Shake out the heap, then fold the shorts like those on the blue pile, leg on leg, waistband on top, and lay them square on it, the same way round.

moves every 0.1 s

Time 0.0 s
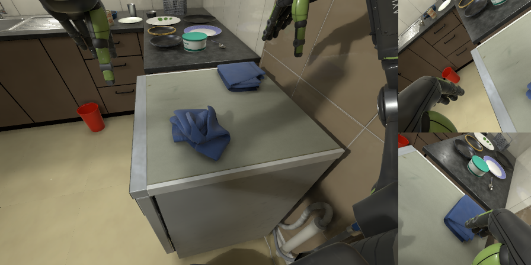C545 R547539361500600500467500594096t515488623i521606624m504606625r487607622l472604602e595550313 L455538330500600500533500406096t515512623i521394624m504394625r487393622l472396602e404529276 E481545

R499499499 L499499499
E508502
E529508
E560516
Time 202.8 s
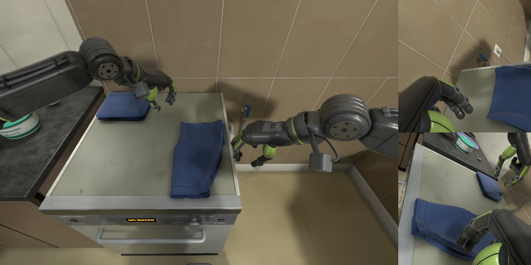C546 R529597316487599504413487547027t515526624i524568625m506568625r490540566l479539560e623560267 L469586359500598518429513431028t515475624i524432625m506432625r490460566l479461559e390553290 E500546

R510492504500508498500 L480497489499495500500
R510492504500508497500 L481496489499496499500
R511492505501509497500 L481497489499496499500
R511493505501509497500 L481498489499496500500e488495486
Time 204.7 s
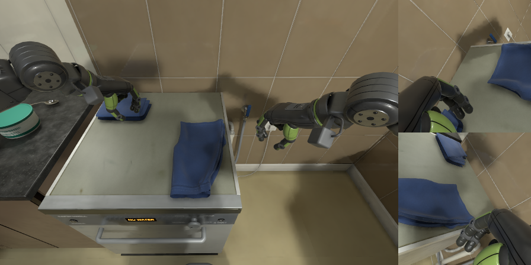C546 R544589324500600509435493576027t515526624i524568625m506568625r490540566l479539560e625555263 L447584346500599513443511418028t515475624i524432625m506432625r490460566l479461559e375552272 E500546

hold
hold
hold
R498501498500499500500t500497500i500503500m500503500 L501501496501501500500t500503500i500497500m500497500
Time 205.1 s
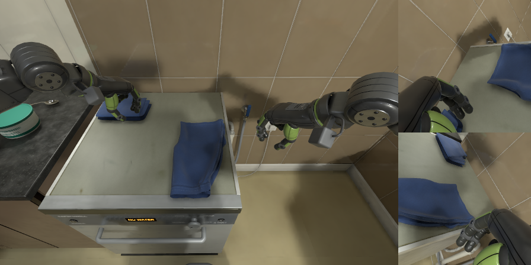C546 R544589324500600509435493576027t515526624i524568625m506568625r490540566l479539560e625555263 L447584346500599513443511418028t515475624i524432625m506432625r490460566l479461559e375552273 E500546

R496502497500498500500 L502502493501503500500
R493504495501496500500 L504504490501505500500
R491505495502494500500i500501500 L506506488501507500500
R489507494502492500500 L508509485502509501500
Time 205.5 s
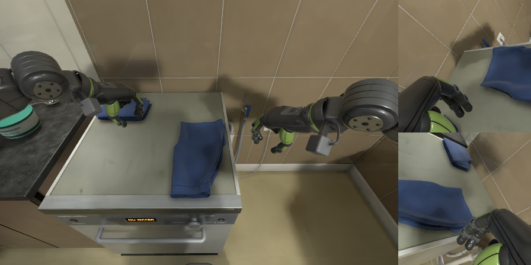C546 R541591323499599511430492571032t515523624i524571625m506571625r490540566l479539560e625556264 L449586342501599515436512424034t514478624i524429625m506429625r490460566l479461559e374553271 E500546

R487509493502491500500 L508511483502510501500
R485511492503489500500 L510513481502512500500
R483513492503488500500 L512515479502514500500
R482513492503487500500 L513516478503514501500
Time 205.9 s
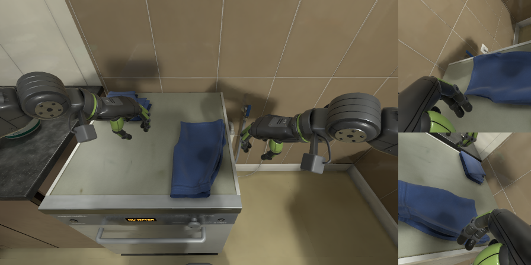C546 R534596320497599514419489558033t515523624i524571625m506571625r490540566l479539560e624558266 L454593334503598518423514437034t514478624i524429625m506429625r490460566l479461559e372556268 E500546

R481513492503487500500 L513516479503514501500
R481514492503487500500 L514516480503515500500
R482514492503488501500 L514517481503515500500
R482514492504488501500 L513517482503514501500
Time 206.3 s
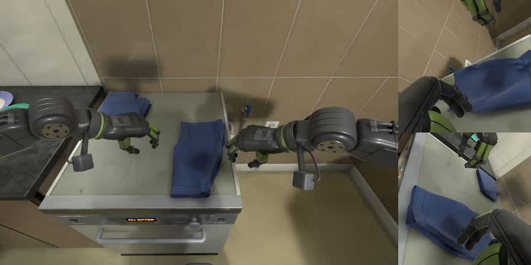C546 R526603318494598518410487541033t515523624i524571625m506571625r490540566l479539560e621561271 L460600326506597522412515456034t514478624i524429625m506429625r490460566l479461559e371559266 E500546

R482514492504487500500 L514517482502514501500
R482515492503487500500 L514517483502514500500
R482515493503488500500e492505512 L515517484503514500500
R480515493503488500500 L516517484503513501500
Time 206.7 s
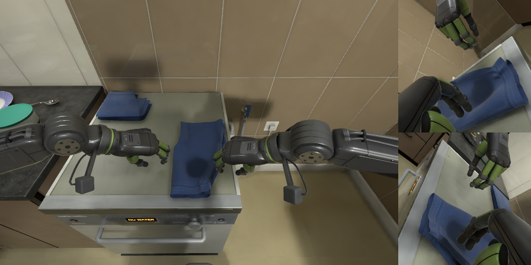C546 R518610315491597522404486523033t515523624i524571625m506571625r490540566l479539560e618565275 L466608320509597524404515476034t514478624i524429625m506429625r490460566l479461559e372562267 E500546

R479514493503489500500 L517517484502512501500
R477516492503490500500 L518517485502511501500
R477516492503491500500 L519518485502510501500e507507512
R480516493503491500500 L517518487502510500500e509507512
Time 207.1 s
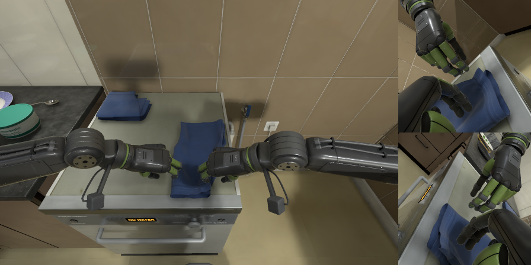C546 R508617312488596524401486508033t515523624i524571625m506571625r490540566l479539560e612569282 L474616314512596526401514492034t514478624i524429625m506429625r490460566l479461559e375565271 E500546

R486516495503491499500 L512518491502509500500
R493516496502494499500 L507517495501506500500
R498513498501497500500 L502515498
R500511499 L500512499
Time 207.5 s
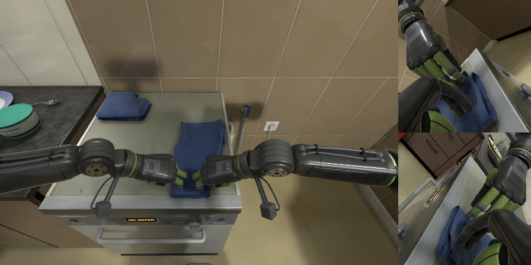C546 R505623311487596525401487500033t515523624i524571625m506571625r490540566l479539560e609573285 L476624312514596526401514499034t514478624i524429625m506429625r490460566l479461559e377569274 E500546

R500510499 L500510499
R500507499 L501507498
R500505499 L500505499
hold
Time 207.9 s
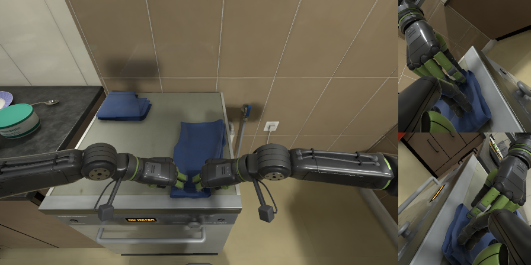C546 R505627311487596525401487499033t515523624i524571625m506571625r490540566l479539560e608575284 L476627312514596526401514499034t514478624i524429625m506429625r490460566l479461559e377570274 E500546

L500500499
R501499499
hold
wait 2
R500501499 L500501499
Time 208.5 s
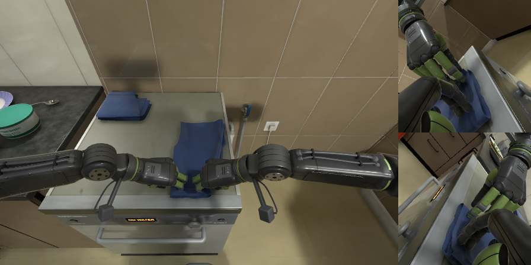C546 R505627311487596525401487500033t515523624i524571625m506571625r490540566l479539560e609575284 L476627312514596526401514499034t514478624i524429625m506429625r490460566l479461559e377570274 E500546

R500504499 L500503499
R500505499 L500504499
R500504499 L501504500
R500504499 L501504500
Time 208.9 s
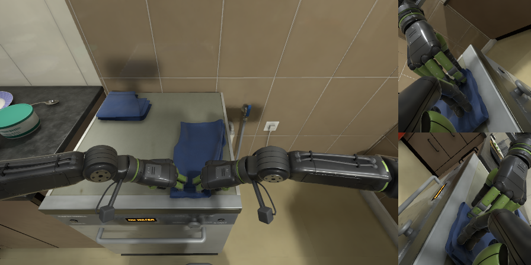C546 R505629311487596525401487500032t515523624i524571625m506571625r490540566l479539560e608576284 L476629312514596526401515499034t514478624i524429625m506429625r490460566l479461559e378571274 E500546

R500504499 L500504499
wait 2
L500501499t501500501
hold
Rt500504500i500497500m500495500 Lt501496501i500505500m500505500
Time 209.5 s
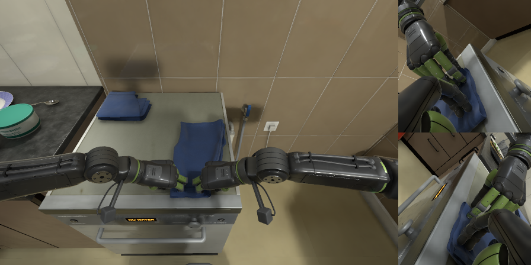C546 R505629312487596526401486500032t515523624i524570625m506571625r490540566l479539560e608577284 L476630312514596526401515499033t514477624i523429625m506429625r490460566l479461559e378572274 E500546

R499502499i500496500 L502501499t501495500
R497502500t500505500m500495500 L504502500t501494500i500505500m500505500
R497502500t500504500i500496500m500495500 L505502500t501494500i500506500m500505500
R497502499t500504500i500497500m500495500 L504501499t501495500i500505500m500505500
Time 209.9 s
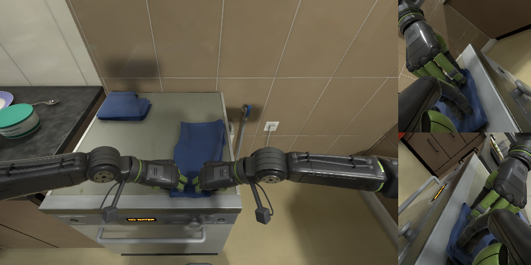C546 R504629312486596526401486499023t515527624i523566625m506565625r490540566l479539560e607577285 L477630313514596526401514499023t514473625i523434625m506434625r490460566l479461559e379572275 E500546

R497502499t500504500i500497501m500495500 L504502499t501495500i500505500m500505500
R497502499t500504500i501498501m500495500 L503502499t500495500i500505500m500505500
R498503500t500504500i501498501m500495500 L502502499500500501500t500495500i500505500m500505500
R498503500t500505500i501497501m500495500 L502502499t500494500i500505500m500505500
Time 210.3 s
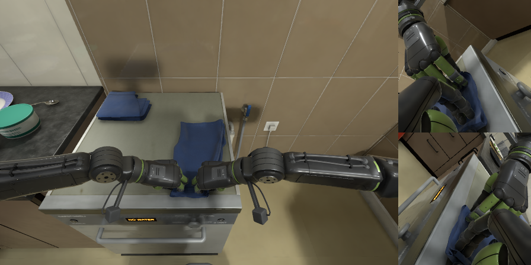C546 R502629312486596526401486499012t514532624i523560625m506558626r490540566l479539560e606578286 L479630313514596526401515499010t515467625i523442625m506442625r490460566l479461559e379573276 E500546

Rt501505500i500497501m500494500 L502502499t500493500i500505500m500505500
R500504499t501506500i500496501m500494500 L501503499t500493499i500505500m500505500
R500504499t501506499i500495500m500494499 Lt501492499i500501500m500506500
Rt501507499i501498500m500493499 Lt501494499m500506499
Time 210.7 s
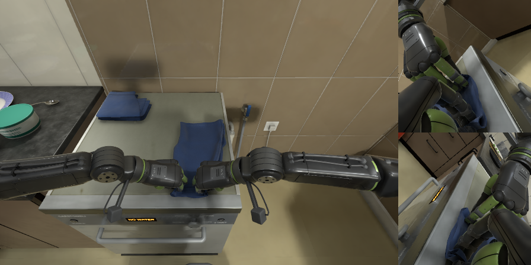C546 R502629312486596526401486499005t514534625i523555626m506553627r490540566l479539560e606578286 L480629313514595526401515499003t514464626i523445626m506446626r490460566l479461559e380573277 E500546

Rt501508498i500497499m500496498 Li500502499
Rt502518494i499492497m499491495r500501498l500501498 Lt502485495i499508498m499506496r500500499
Rt503527489i497488495m498487492r500500497l501500497 Lt503475491i498512496m498511494r500500497l500500497
Rt503529488i497487495m498486492r500500497l501500497 Lt504469487i497515494m498514492
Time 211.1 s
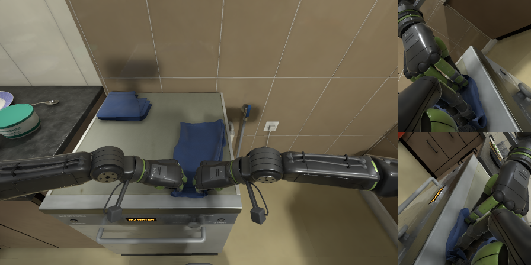C546 R501629312486596526401486499001t515536625i523553625m506551626r490540564l479539558e606578286 L480629313514595526401515499001t514463626i524446626m505448626r490460564l479460557e380573277 E500546

Rr500500497l501500497 Li497515494m499514492r500500497
Rr500500497 Lr500500497l501499498
Rr500500497l500500498 Lt503468486m496514492l501499498
Rr500500497l500500498 Li496515494r500500497l501499498
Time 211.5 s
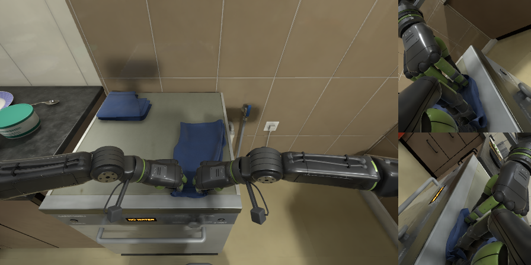C546 R501629312486596526401486499000t515536625i523553626m506551626r490540560l479539555e606578286 L480629313514595526401515499000t514463626i524447626m505448626r490460561l479460555e380573277 E500546

Rl500500498 Lm498515492l500500498
Rr500501498l500501498 Lr500499497l500500498
Ll500500498
Rr499501498l500501499 Lr500499498l500499498
R502504500l500501499 L500503499r500499498
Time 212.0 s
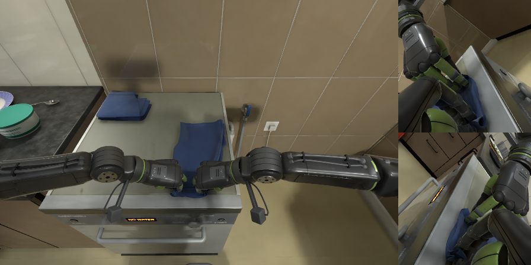C546 R501629312486596526401486499000t515536625i523553626m506551626r490541557l479540552e606578287 L480629313514595526401515499000t515463626i524447626m505449626r490459557l479459552e380573277 E500546

R502501501498502500500r499501499 L500500499499498500500
R502497501497504501500r500502499l500501499 L500496500498496499500r499499499
R502491503496507502500 L500490501496494497500r499499499
R501486503496509503500i497487494 L500485502495492496500
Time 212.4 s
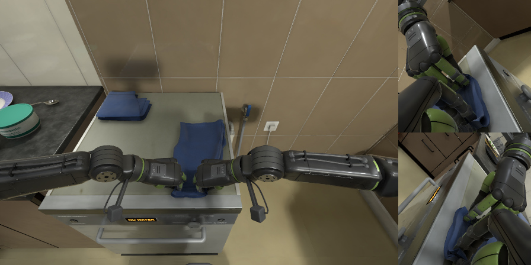C546 R502627312486596522401484505000t515536625i523553626m506551626r490543556l478542551e606578286 L480628313515596524402516494000t515463626i524447626m505449626r490458556l478458551e379573276 E500546

R500483503495509504500 L500482502495491496500
R500482503495509504500 L500482502495491497500
R500482503495509504500 L500482502495491496500
R500484503495509503500 L499484502495491496500
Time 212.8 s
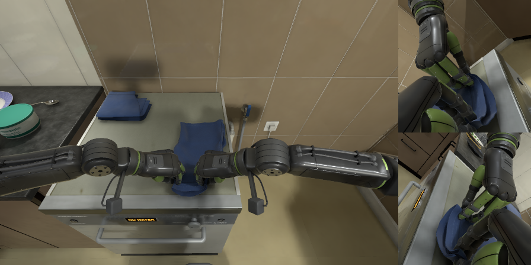C546 R502620313483597517404479520000t514537625i523553625m506551626r490543556l478542551e607577285 L480620314517597518404521479000t514463626i524447626m505449626r490457556l478458551e378571274 E500546

R500486503496507503500 L499486502496493497500
R500489502498505502500 L500490501497495498500
R501494500499503501500 L501494500499497499500
hold
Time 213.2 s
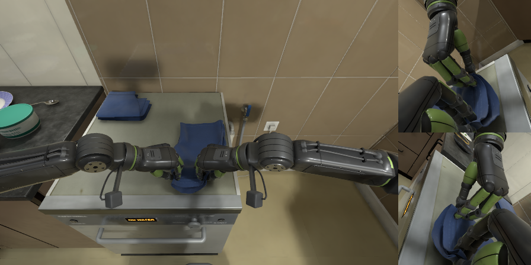C546 R502616314481597514407477529000t514537625i523553625m506551626r490543556l478542551e608576285 L479616314519597515407523470000t514463626i524447626m505449626r490457556l478458551e377570274 E500546

hold
hold
hold
R500497501499501501500 L500497500499499500500
R500495502498503501500 L499495502498497499500
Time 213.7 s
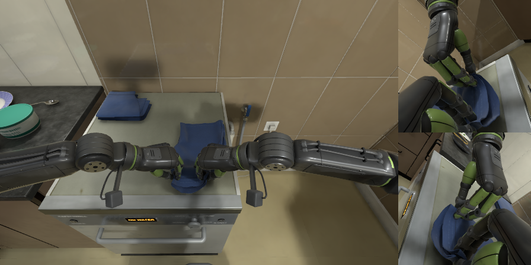C546 R502616315480597514407477530000t514537625i523553625m506551626r490543556l478542551e608576285 L479616315519597515408523469000t514463626i524447626m505449626r490457556l478458551e377570274 E500546

R501492504498505502500 L499492505498496498500
R501490506497506502500 L499490506497495497500
R501488509496507503500 L499487509496493497500
R501486511495508504500 L499486511495491497500e500493503
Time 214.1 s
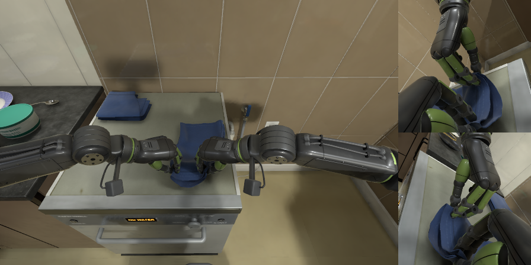C546 R502611318478597511412475540000t514537625i523553625m506551626r490543556l478542551e608575285 L479611318522597511412525460000t514463626i524447626m505449626r490457556l478458551e377569274 E500546

R502485514495510504500 L499484514495490496500
R502484517494511504500e498493504 L498483516494489495500
R501484518493512505500 L498484518493488495500
R501486519493512505500 L498486519493488495500
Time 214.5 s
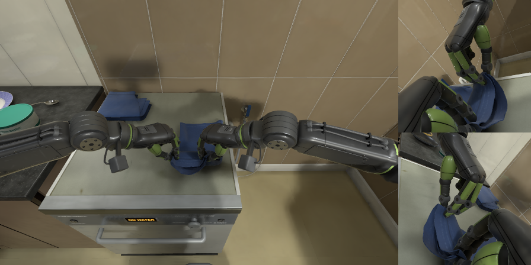C546 R502606324473596506420474554000t514537625i523552625m506551626r490543556l478542551e607573286 L479606324527596507420526446000t514463626i524447626m505449626r490457556l478458551e378567275 E500546

R501488520494512505500 L497488520494488495500
R501489521494512505500 L497489520494488495500
R501490522494512505500 L498489522494488495500
R501491523493512505500 L498490523493488495500
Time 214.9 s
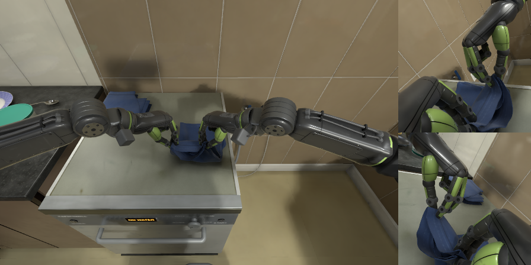C546 R502601335466594501434475571000t513537625i523552625m506551626r490543556l478542551e605573288 L478601335535594502435526428000t513460625i524448626m505449626r490457556l478458551e379567277 E500546

R501492524493512505500 L498491524493488495500
R501492524494512505500 L498492524494489495500
R501493522495511504500 L498494523495490496500
R501495520495509503500 L498495521495491496500t505471487
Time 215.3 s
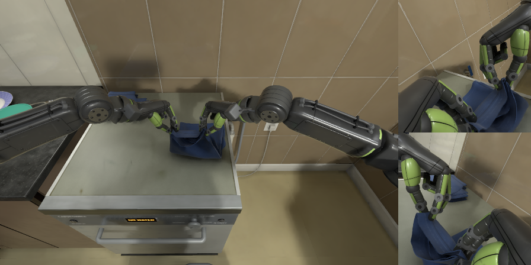C546 R502598345459591498448479583000t513537625i523552625m506551626r490543556l478542551e602574290 L477598345541591499449522417000t513460625i524448626m505449626r490457556l478458551e382567281 E500546

R501496517496508503500 L499496517496492497500
R500497514497507503500 L499497514497493498500
R501498510498505502500e496497504 L499497510498495498500
R501498507498503501500 L499498507498497498500e503497504
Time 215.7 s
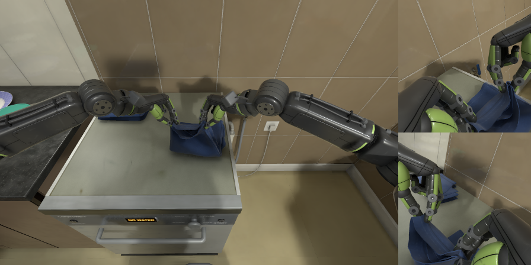C546 R502597351456590497457481588000t513537625i523552625m506551626r490543556l478542551e600573292 L477597351545589499457520412000t513460625i524448626m505449626r490457556l478458551e384567283 E500546

R501498503 L500498503499498499500
R500499501500501500500
hold
R500499498 L500499499
